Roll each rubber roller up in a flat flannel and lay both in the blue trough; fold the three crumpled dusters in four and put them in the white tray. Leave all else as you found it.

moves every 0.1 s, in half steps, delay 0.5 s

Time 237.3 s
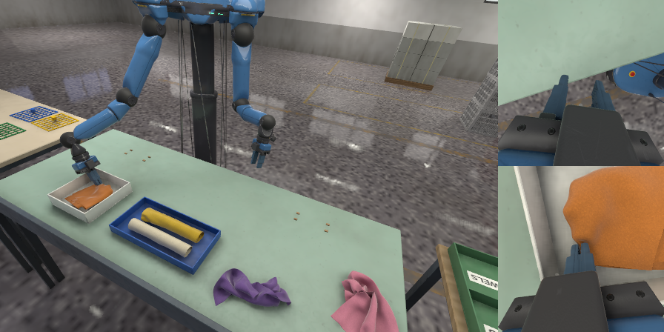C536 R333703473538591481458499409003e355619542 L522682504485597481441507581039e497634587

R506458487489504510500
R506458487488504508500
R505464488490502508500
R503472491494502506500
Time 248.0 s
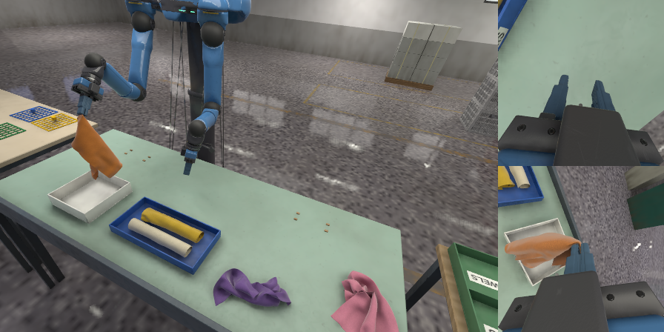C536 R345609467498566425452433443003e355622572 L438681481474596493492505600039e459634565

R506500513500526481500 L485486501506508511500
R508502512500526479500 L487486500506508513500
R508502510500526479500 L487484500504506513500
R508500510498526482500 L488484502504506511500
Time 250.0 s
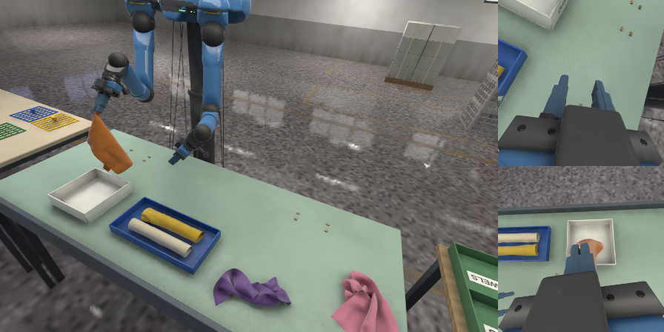C536 R353611479476570433405497531003e364624576 L423664481435574520519490598039e459631549

R506498513493528484500 L487484500504504513500
R506500511493526484500 L487482500502504514500
R508500510490526482500 L487482500502504514500
R508500510491528484500 L487484500502506514500
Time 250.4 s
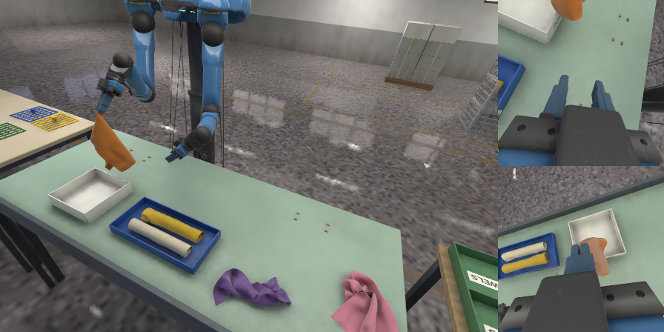C536 R355611481471570435414512550003e365624577 L420661481430566525524490596039e460630546

R508500512491528484500 L487484500502506514500
R508500510491528484500 L487484498502504514500
R506500511491528484500 L487484498502502514500
R508500512489526485500 L487484500502502514500
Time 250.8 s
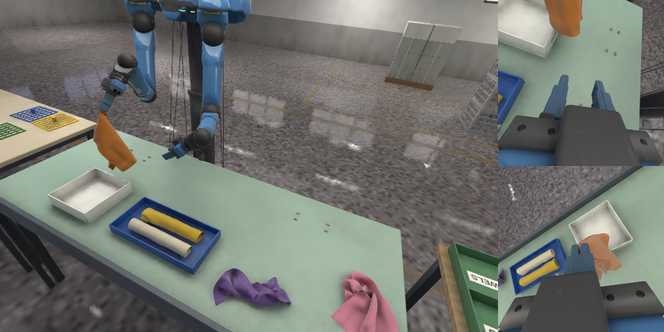C536 R356611484467571437429526566003e367625578 L417657481424558529529490595039e460630544

R508500512489526485500 L487484500502504514500
R506500511489526485500 L487482500502504514500
R508500510487528485500 L489482497502504514500
R508500512487528485500 L489482497502504514500
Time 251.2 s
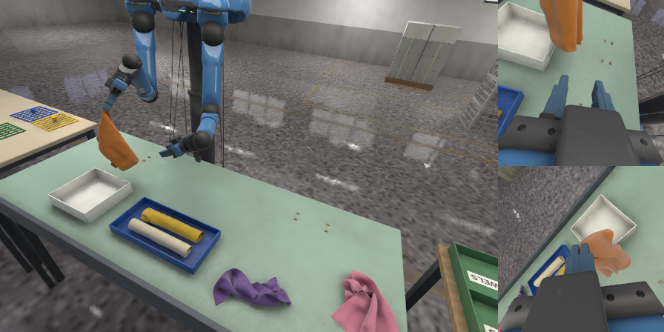C536 R358611486463570439446537576003e369625578 L415654480420550533533491594039e460629541

R508502510489526485500 L489482499501504515500
R508500510487526485500 L490484501501502515500
R508500512487526487500 L489482499502502514500
R506500513487526487500 L489482499502504514500
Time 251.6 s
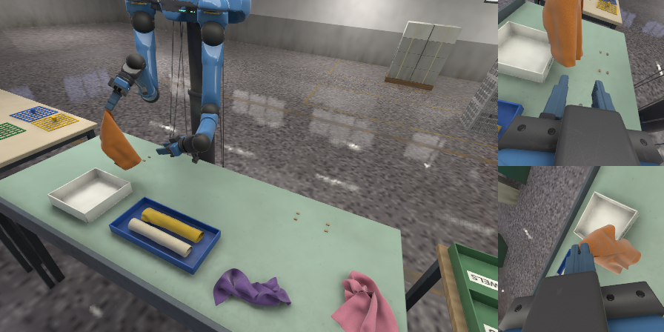C536 R360611489459570441471551581003e370625579 L412650480416540536537493593039e460628539

R506500511485526486500 L489482499502504514500
R508500510485526486500 L489482499502502514500
R508500510487526487500 L489484499502502514500
R504500507491516492500 L494490500
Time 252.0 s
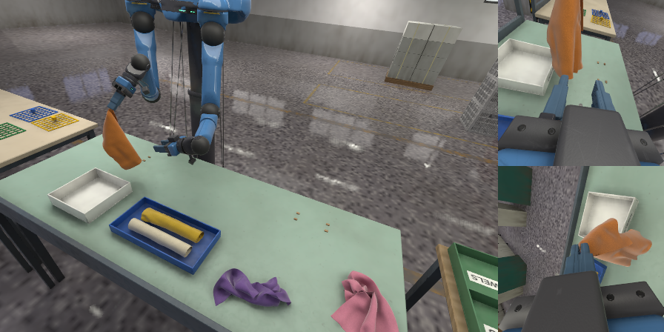C536 R361611491454569444494561579003e372625580 L409646480413530539539496592039e460627537

hold
hold
hold
hold
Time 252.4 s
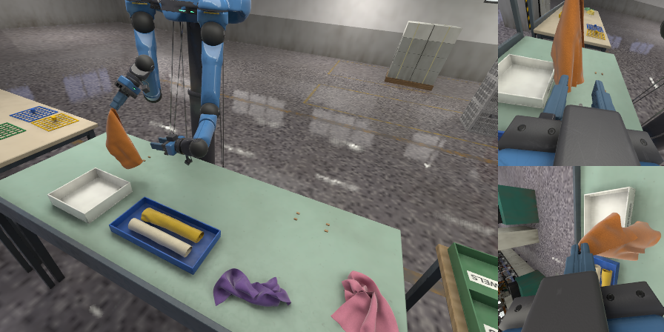C536 R363612493450568446516569571003e373626581 L407642480411519541542499591039e459626535

hold
hold
hold
hold
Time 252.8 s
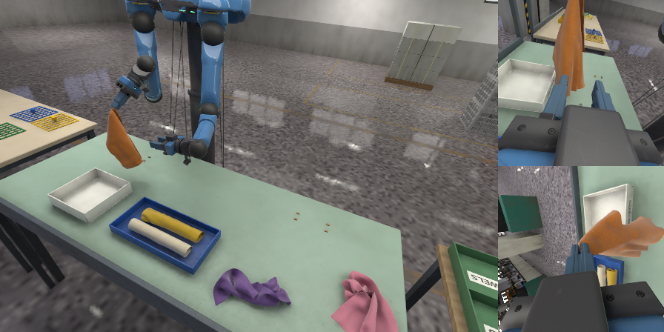C536 R363612494449567446521570568003e374626581 L406641480411517542542500591039e459626535

hold
L500500500
hold
hold
hold
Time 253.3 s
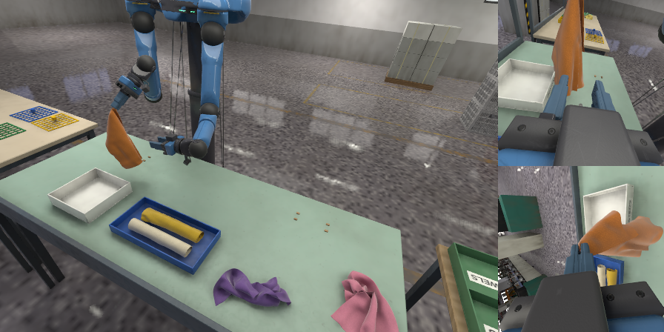C536 R363612494449567446521570568003e374626581 L406641480411517542542500591039e459626535

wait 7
R496498495506488506500 L488504516497486497500
R492498490514478512500 L478508530495470491500
R489498491516474516500 L474508538497464490500
R489498493516472516500 L474504538498464494500
R491500490516474516500 L476506535497466499500
R492500488515474514500 L477506533498466501500
R491500486513474515500 L477504533499464504500
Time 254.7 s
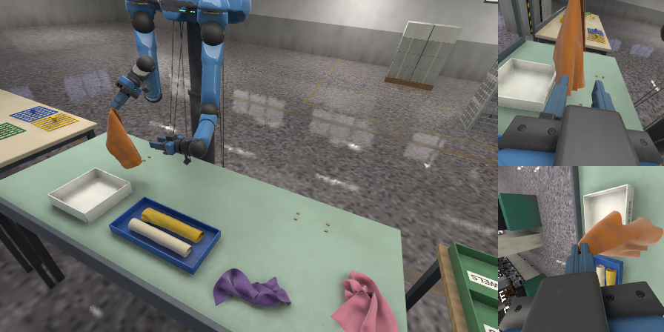C536 R363612493450568446517569570003e374626581 L405642480409519538538500592039e459628538

R489498487514472517500 L478504535499464509500
R491498490514472517500 L480502534497466511500
R491498490514474517500 L480500534498468513500
R491498490514474517500 L478500537499468517500
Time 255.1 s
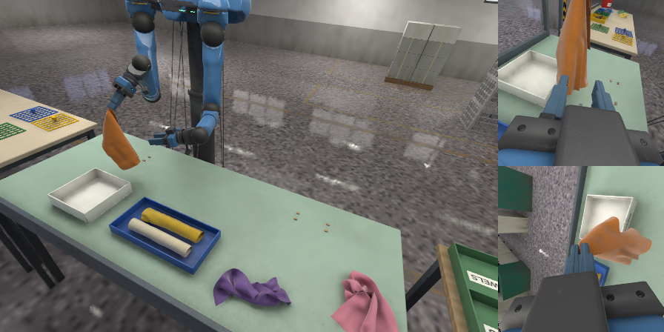C536 R361611491453569445494560580003e372625580 L400644489404524512512501599039e459634561

R492500488511474515500 L481502533499470517500
R495500491507484508500 L492502520499482511500
hold
hold
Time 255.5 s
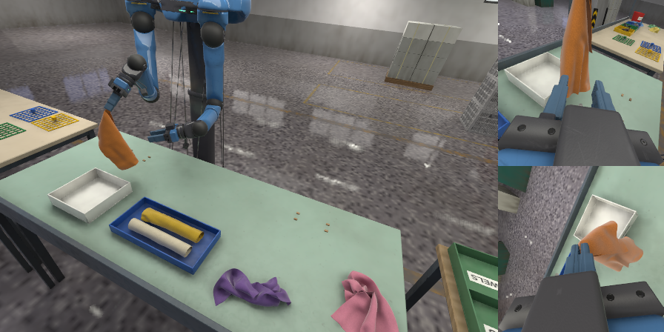C536 R359612488457569443470549582003e371625579 L395644496403519485485502599039e460634584

R500500500
hold
hold
hold
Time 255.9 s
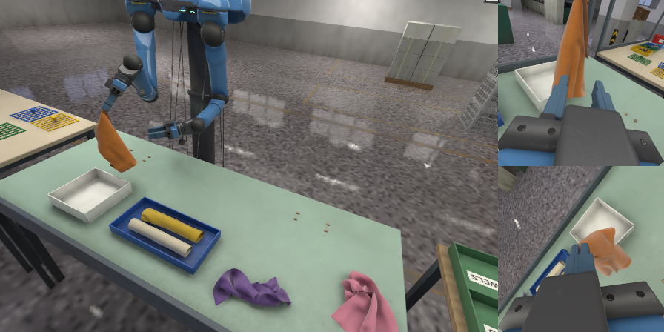C536 R357612486459570441452539579003e369625578 L391645502406510467467500594039e466630599

R501498502
R501498502
hold
hold
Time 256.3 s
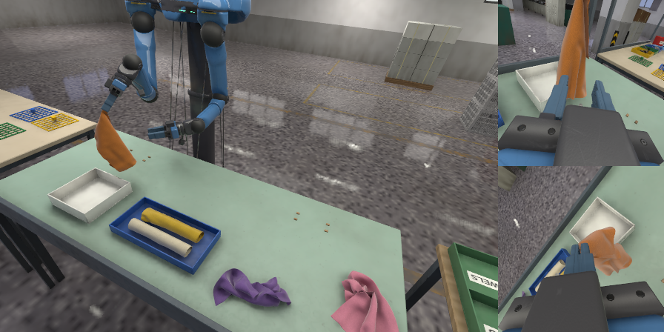C536 R357612486459570441452538579003e369625578 L391645502406509466466500594039e466630599

hold
hold
hold
hold
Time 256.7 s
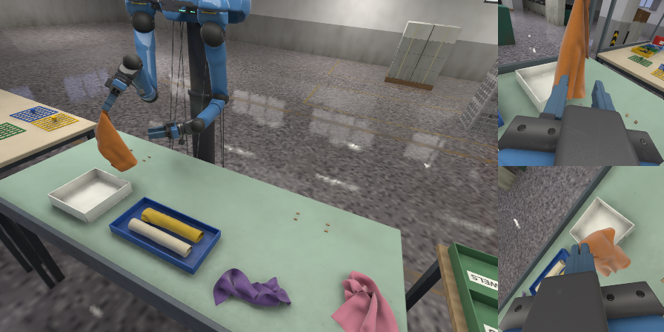C536 R357611486459570441452538579003e369625578 L391645502406509466466500594039e466630599

hold
hold
hold
hold
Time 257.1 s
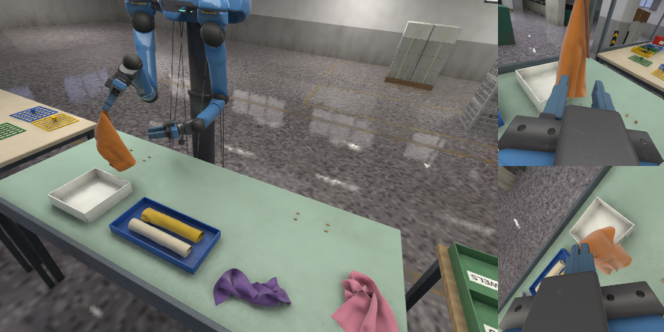C536 R357611486459570441452538579003e369625578 L391645502406509466466500594039e466630599

hold
hold
hold
R500500500501500502500
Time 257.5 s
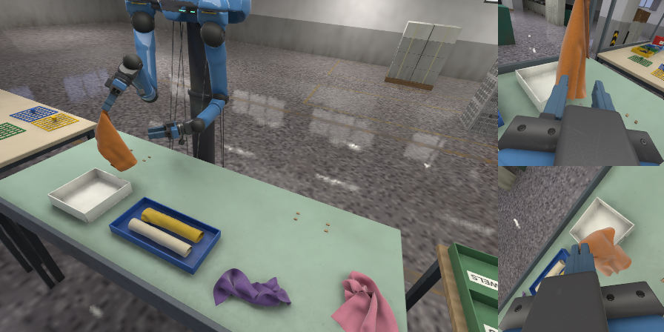C536 R357611486459570441452538579003e369625578 L391645502406509466466500594039e466630599

hold
hold
hold
hold
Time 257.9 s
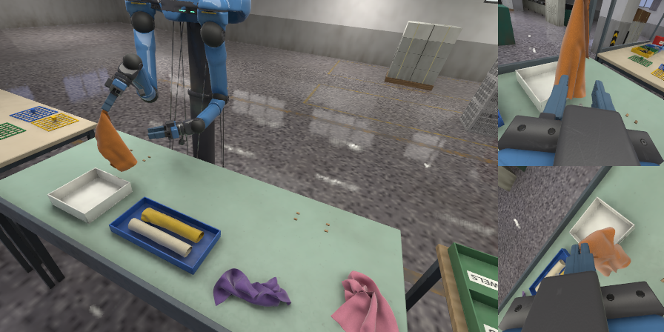C536 R357611486459570441452538579003e369625578 L391645502406509466466500594039e466630599

hold
hold
hold
hold
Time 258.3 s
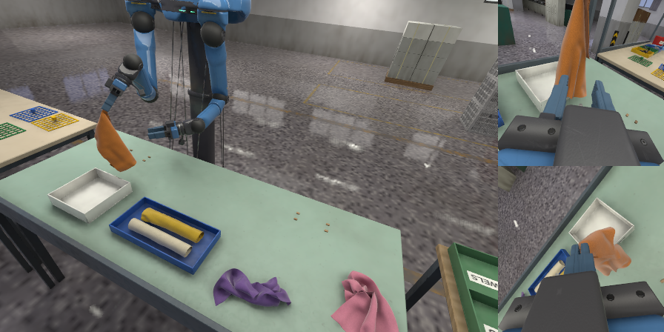C536 R357611486459570442451537579003e369625578 L391645502406509466466500594039e466630599

R502474506494500502500 L497506490500510506500
R503450510490500503500 L496512480499520511500
R505444509491500505500 L498514473500524513500
R505446509491500505500 L498514473501524515500
R505444509489498506500 L498512473499522517500
R505442509489498506500 L496512476499522517500
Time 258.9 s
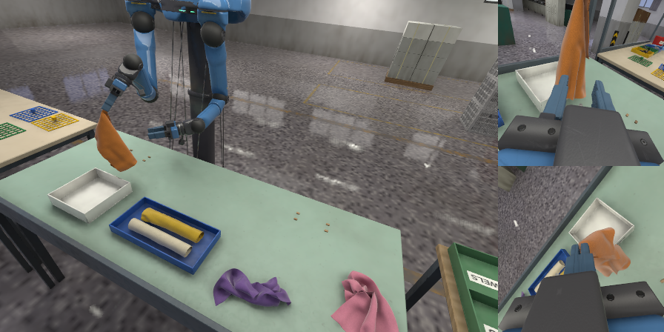C536 R357611486459570442451537579003e369625578 L391645502406509466466500594039e466630599

R504444511489500506500 L499512477497520518500
R504444511489500506500 L498512475498520520500
R506444511491500505500 L498512475499518521500
R506444511491500505500 L500510473499518521500
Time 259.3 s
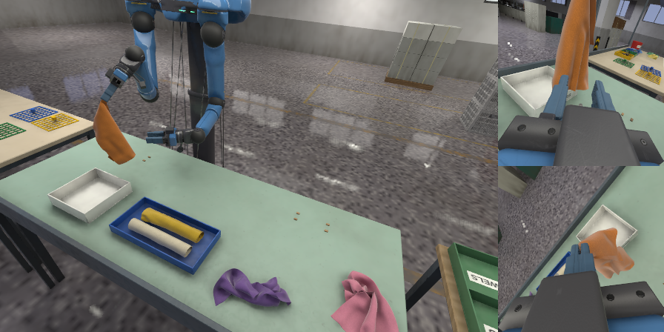C536 R358600488457564437450542576003e371623576 L390648497402499482482497598039e461633585

R505444509489500506500 L500512473497516522500
R505448509491500505500 L500510475499514521500
R502468506494500502500 L500506487500508513500
L499500496499502504500
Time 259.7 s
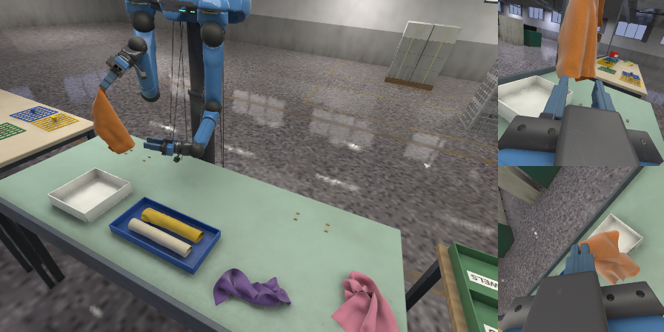C536 R359589490455558432448545572003e374621573 L390650492401487496496497600039e458634568

R499498503
hold
R501498502
hold
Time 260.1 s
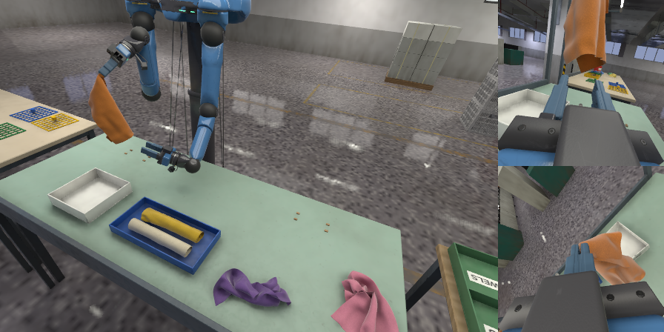C536 R360575493453550427446549568003e377618568 L390653486406467510511500599039e455631547

R501500497
R501500497
hold
L501500502
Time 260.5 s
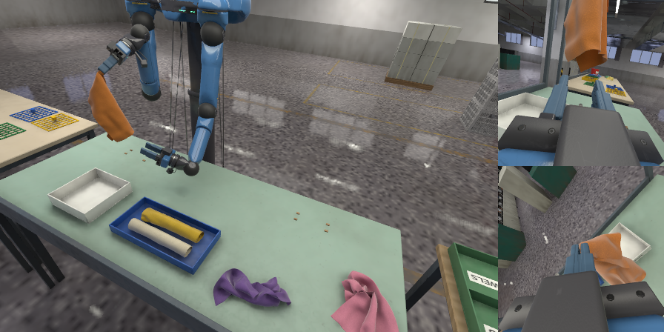C536 R360574493453549427446549568003e377617568 L390653485407465511512500599039e455630545

hold
hold
hold
hold
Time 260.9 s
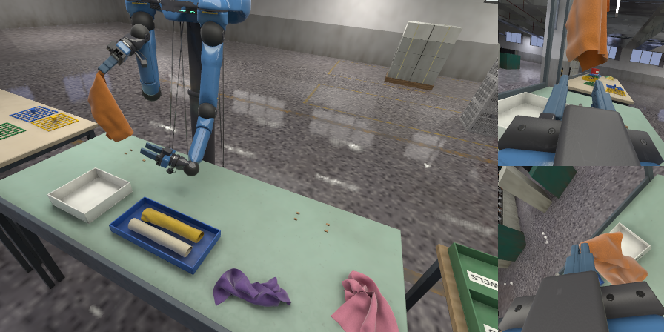C536 R360574493453550427446549568003e377617568 L390653485407466511512500599039e455630545

hold
hold
hold
hold
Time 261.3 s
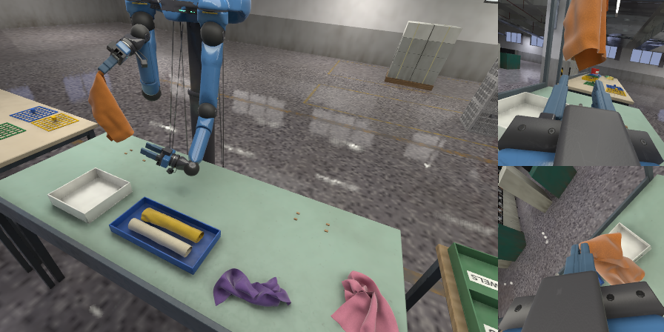C536 R360574493453549427446549568003e377617568 L390653485407466511512500599039e455630545

hold
hold
hold
hold
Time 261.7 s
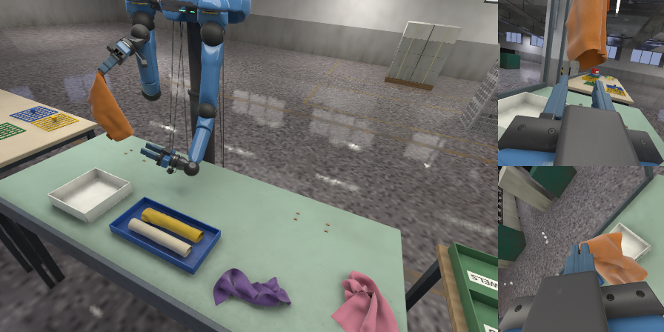C536 R360574493453550427446549568003e377617568 L390653485407466511512500599039e455630545

hold
hold
hold
hold
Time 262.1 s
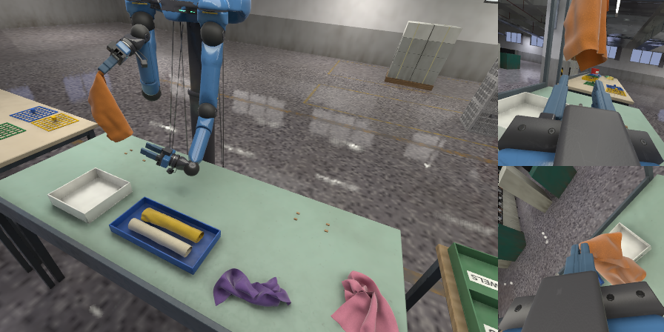C536 R360574493453550427446549568003e377617568 L390653485407466511512500599039e455630545

hold
hold
hold
hold
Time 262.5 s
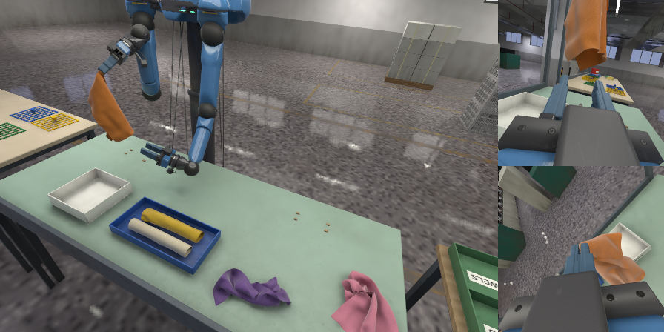C536 R360574493453550427446549568003e377617568 L390653485407466511512500599039e455630545

hold
hold
hold
hold
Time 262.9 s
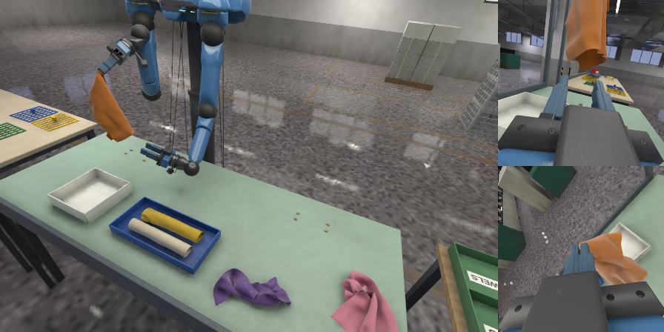C536 R360574493453550427446549568003e377617568 L390653485407466511512500599039e455630545

hold
hold
hold
hold
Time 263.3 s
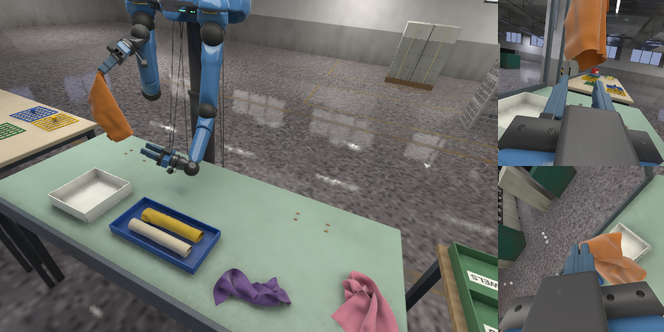C536 R360574493453550427446549568003e377617568 L390653485407466511512500599039e455630545

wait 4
L478498497499488498500
L458496493499476498500
L448494494501468502500
L443492493499466504500
L448492494499472504500
L456492493500480506500
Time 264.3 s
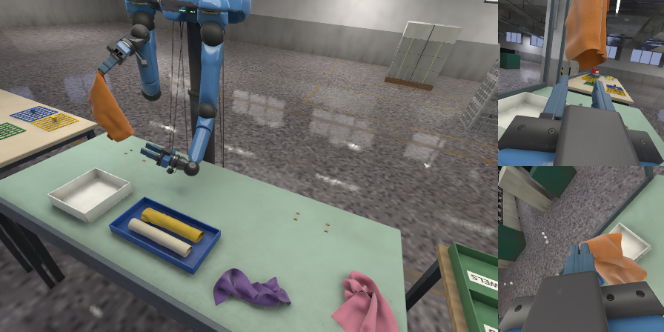C536 R360574493453550427446549568003e377617568 L389653485407466510510500599039e455630545

L462492493501488504500
L468488493
L473484496
L476480497
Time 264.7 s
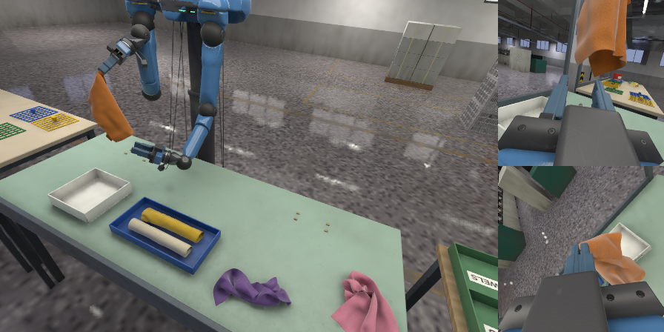C536 R360574493453549427446549568003e377617568 L377652483407464489488501599039e454632555

L476478497
L478478497500500500497
L482478495500500500497
L484480497
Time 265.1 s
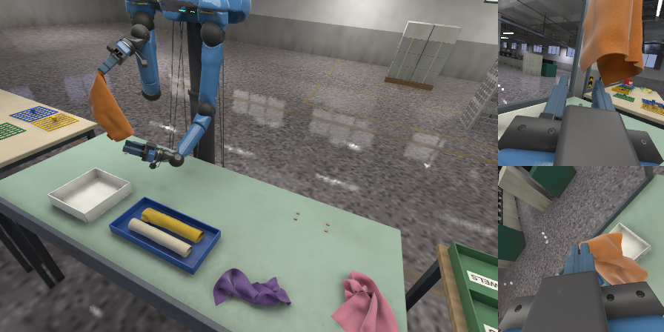C536 R360574493453550427446549568003e377617568 L369650482409463482481500598039e452632556

L486482496
L489486497
L494492500
hold
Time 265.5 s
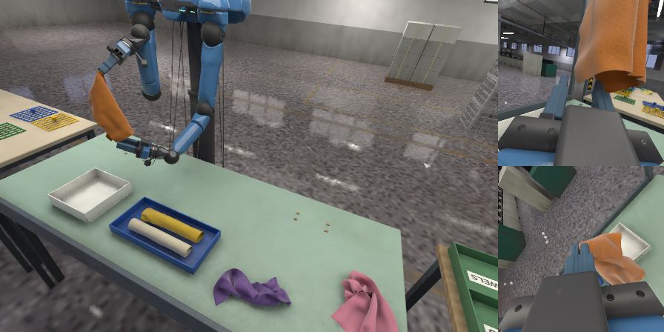C536 R360574493453549427446549568003e377617568 L364645481409463482481500598039e451632556

hold
hold
hold
hold
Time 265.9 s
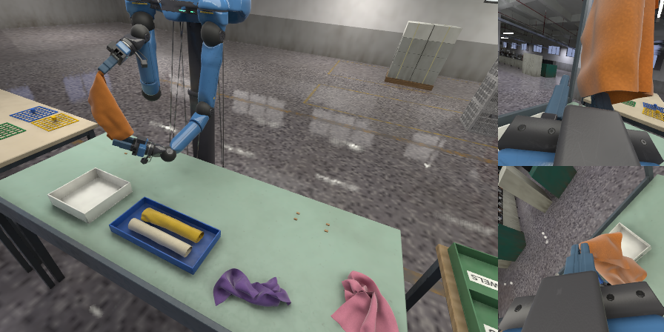C536 R360574493453550427446549568003e377617568 L361642480409463482481500598036e450632556

hold
hold
hold
L500500500500500500482
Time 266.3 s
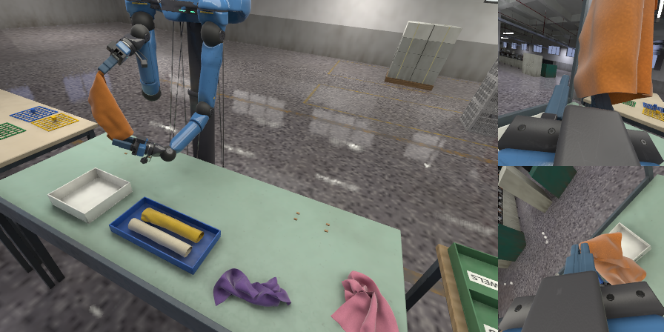C536 R360574493453550427446549568003e377617568 L361642480409463482481500598036e450632556

hold
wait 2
L500498500500500500482
hold
hold
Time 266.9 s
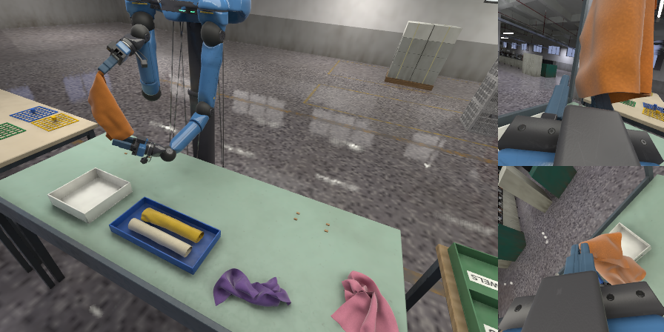C536 R360574493453550427446549568003e377617568 L361642480409463482481500598033e450632556

hold
hold
hold
hold
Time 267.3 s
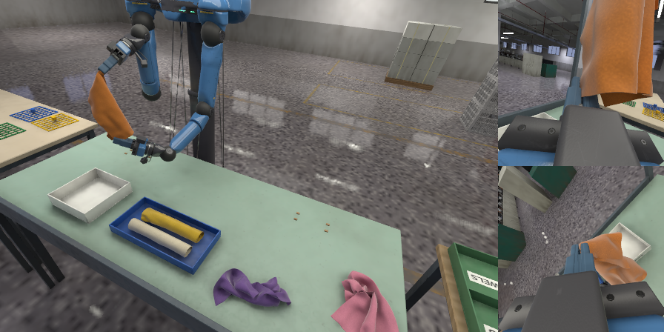C536 R360574493453550427446549568003e377617568 L361642480409463482481500598006e450632556

L501500502
hold
hold
hold
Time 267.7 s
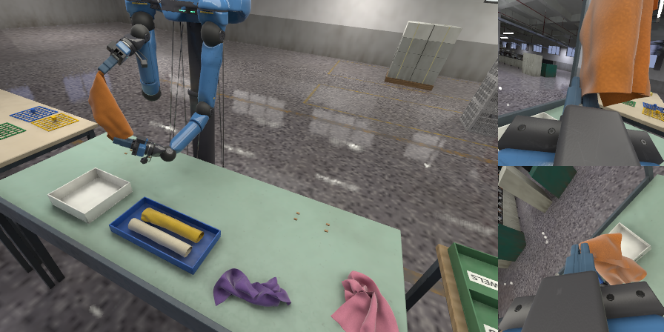C536 R360574493453550427446549568003e377617568 L361642480409463482481500598006e450632556

hold
hold
hold
hold
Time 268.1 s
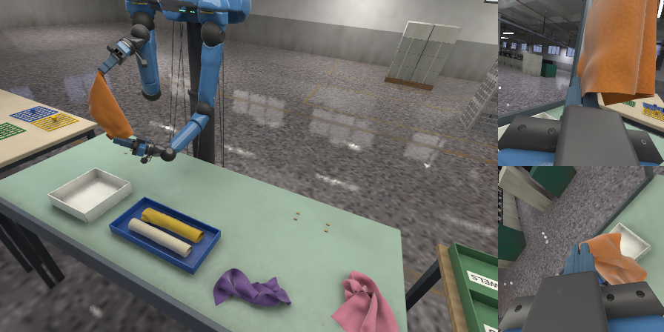C536 R360574493453549427446549568003e377617568 L362642480409463482481500598006e450632556

hold
hold
hold
R489506506501494502500 L510492499496494493500
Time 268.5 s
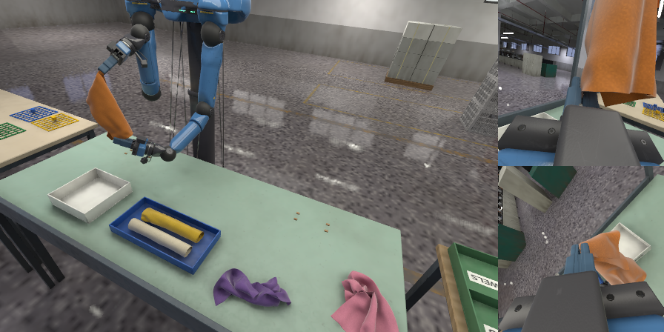C536 R360574493453550427446549568003e377617568 L362642480409463482481500598006e450632556

R478512509503490501500 L520486498491490486500
R471516516504488501500 L527482498487488481500
R468518517504488501500 L530480495487486479500
R464520518504486501500 L534478493486484477500
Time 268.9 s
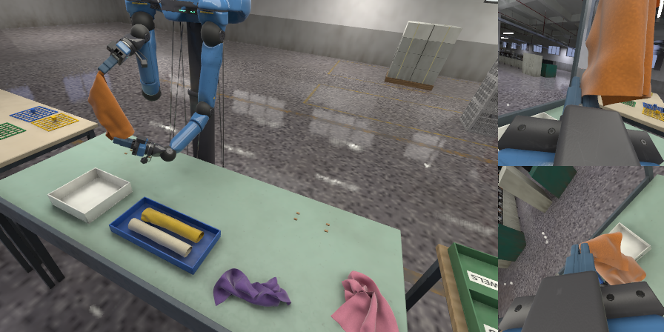C536 R360574493453550427446549568003e377617568 L362642480409463482481500598006e450632556

R461520517506484500500 L538478494484484476500
R461522517506484500500 L536476495484484476500
R463524516504484501500 L534474493484484476500
R468524517503484501500 L530474496483484474500
